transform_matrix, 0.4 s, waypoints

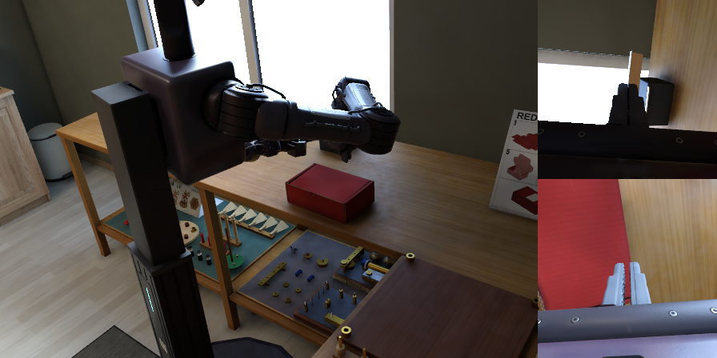R 553 0 937, 25 28 -93, 95 12 30, 6. L 591 176 947, 98 -1 -19, -19 -5 -98, 0. Base. Camera -416 -1108 1723, 45 74 -49, 81 -57 -12
right matrix: -0.199 0.947 0.252 0.553 0.951 0.125 0.284 0.000 0.237 0.296 -0.925 0.937; gripper: 0.006
left matrix: 0.000 -0.190 0.982 0.591 -0.999 -0.049 -0.009 0.176 0.050 -0.980 -0.190 0.947; gripper: 0.000
base: 0.000 0.000 0.000

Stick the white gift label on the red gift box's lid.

right matrix: -0.199 0.947 0.252 0.554 0.951 0.125 0.284 0.000 0.237 0.296 -0.925 0.938; gripper: 0.008
left matrix: -0.012 -0.199 0.980 0.492 -0.998 -0.058 -0.024 0.071 0.062 -0.978 -0.198 0.942
